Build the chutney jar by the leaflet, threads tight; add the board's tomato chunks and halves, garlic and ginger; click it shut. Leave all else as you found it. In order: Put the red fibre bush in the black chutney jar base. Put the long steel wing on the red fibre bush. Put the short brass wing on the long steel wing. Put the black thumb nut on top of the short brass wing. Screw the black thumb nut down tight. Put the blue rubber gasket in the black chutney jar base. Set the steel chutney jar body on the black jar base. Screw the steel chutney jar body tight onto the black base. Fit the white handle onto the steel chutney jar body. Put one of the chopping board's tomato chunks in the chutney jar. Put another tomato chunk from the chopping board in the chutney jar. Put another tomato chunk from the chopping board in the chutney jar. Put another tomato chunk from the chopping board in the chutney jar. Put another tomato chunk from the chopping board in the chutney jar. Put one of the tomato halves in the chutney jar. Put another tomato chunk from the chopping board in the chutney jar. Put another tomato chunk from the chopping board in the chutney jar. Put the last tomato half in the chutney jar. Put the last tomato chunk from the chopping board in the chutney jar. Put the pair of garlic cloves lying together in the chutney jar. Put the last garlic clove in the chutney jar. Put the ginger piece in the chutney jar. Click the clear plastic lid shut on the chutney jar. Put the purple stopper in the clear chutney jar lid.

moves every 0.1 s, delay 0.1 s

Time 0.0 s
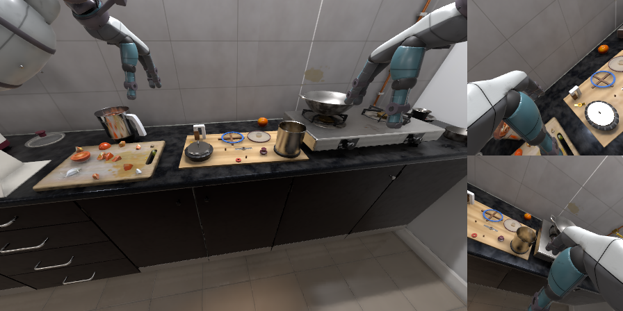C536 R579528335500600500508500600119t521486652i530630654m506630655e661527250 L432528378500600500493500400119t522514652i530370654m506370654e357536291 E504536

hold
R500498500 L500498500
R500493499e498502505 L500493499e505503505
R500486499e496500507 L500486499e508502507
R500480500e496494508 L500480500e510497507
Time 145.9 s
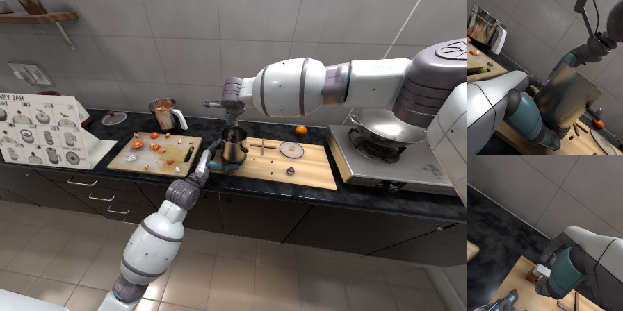C547 R502614401500600500513500599042t522526654i534589655m509589655e593528314 L497625363586531540537514408115t523496656i538348642m507372654e410653221 E510547

hold
Rt500503500i500497500m500498500
Rt500506500i500494500m500495500
Rt500507500i500493500m500495500
Rt500506500i500493500m500494500
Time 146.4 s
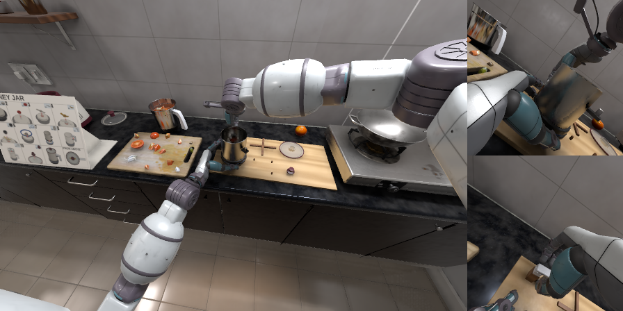C547 R502614400500600500513500599035t522530654i534585655m509586655e593528314 L497626363586531540537514408115t523496656i538348642m507372654e410653222 E510547

Rt500506500i500493500m500494500
Rt500505500i500493500m500494500
Rt500505500i500493500m500494500
Rt500506500i500498500m500494500
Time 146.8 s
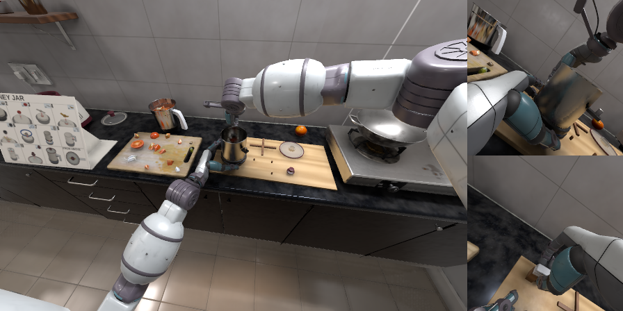C547 R502614401500600500513500599020t522538654i534577656m509578655e593528314 L497626363586531540537514408115t523496656i538348642m507372654e410653222 E510547

Rt499506500i500499499m500494500
Rt499501499i500497499m500499499
Rt501513496i499490497m500494497
Rt503527490i497482495m499488494
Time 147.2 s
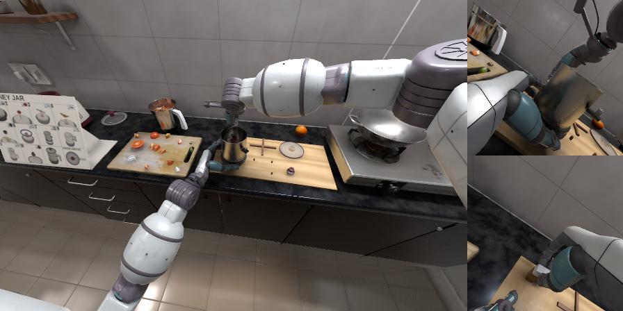C547 R502614401500600500513500599016t522540654i534576655m509576655e593528315 L497626363586531540537514408115t523496656i538348642m507372654e410653222 E510547

Rt505540482i496477491m499481491
hold
Ri496477491m498481491
hold
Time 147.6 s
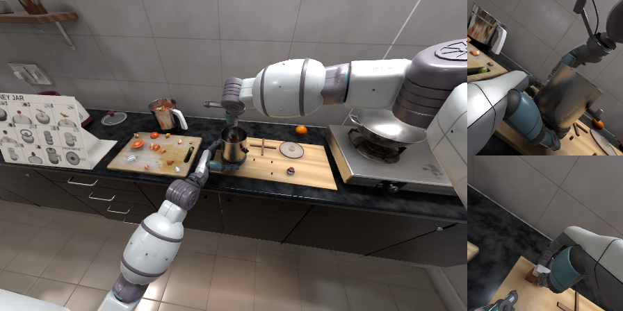C547 R502614401500600500513500599012t522542653i535574655m510575654e593528314 L497625363586531540537514408115t523496656i538348642m507372654e410653221 E510547

hold
R500493500e500492499
R500485500
R500474498
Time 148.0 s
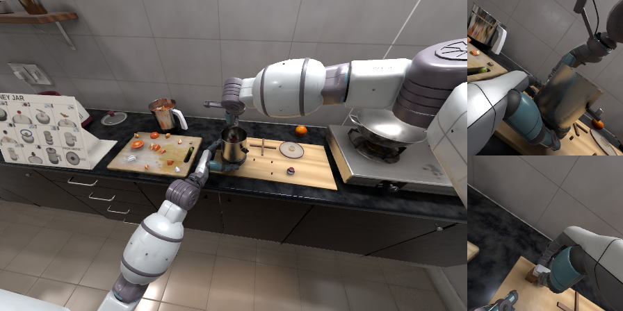C547 R502612401500600500513500599012t521542653i535574655m508575654e593525314 L497626363586531540537514408115t523496656i538348642m507372654e410653221 E510547

R501469495
R503462495e507478494
R503459494e506473493
R502458492
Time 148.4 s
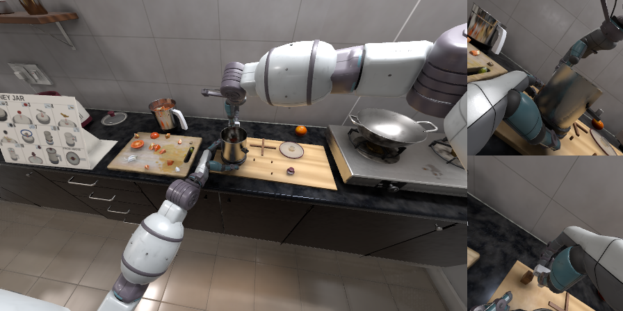C547 R502598399500600500513500599012t521542653i535574655m508575654e596517312 L497625363586531540537514408115t523496656i538348642m507372654e410653221 E510547

R502458492
R503461491e509480491
R505465486500502500500e509478490
R509474473500512500500e505477491
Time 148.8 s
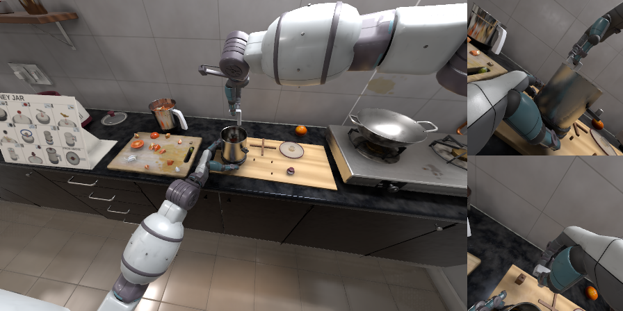C547 R503581395500600500514500599012t521542653i535574655m508575654e599508308 L497626363586531540537514408115t523496656i538348642m507372654e410653221 E510547

R512484458500524499500e503479492
R515492449500531499500e499481494
R516499444499534499500e497484496
R517504444499534499500e495488498
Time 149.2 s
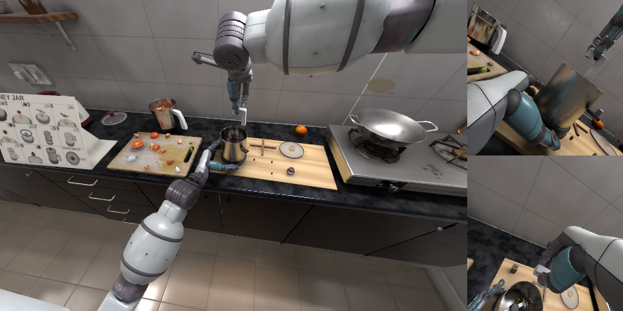C547 R508575377499600501547499588012t521542653i535574655m508575654e600500305 L497625363586531540537514408115t523496656i538348642m507372654e410653222 E510547

R516509448499531499500e493495501
R512520460499519498500
R508528474
R506534483498502499500
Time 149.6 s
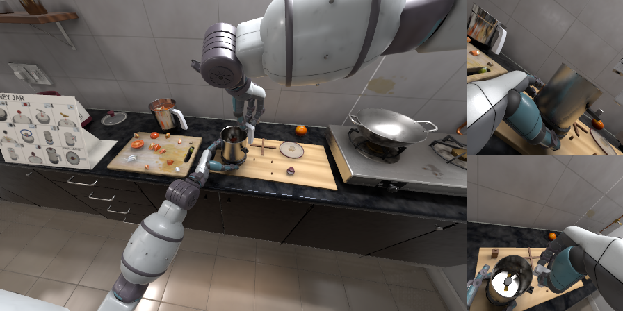C547 R514580357500600502574499567012t521542653i535574655m508575654e601501305 L497625363586531540537514408115t523496656i538348642m507372654e411653222 E510547

R504533489e500515505
R501522494
R500510498
hold
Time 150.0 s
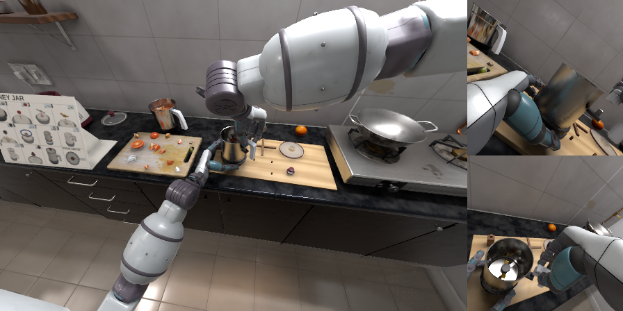C547 R515591353500600501575499566012t521542653i535574655m508575654e601506307 L497626363586531540537514408115t523496656i538348642m507372654e410653221 E510547

R500500500
hold
hold
R500503501501500500500t507538483i495477490
R500506501502501500500
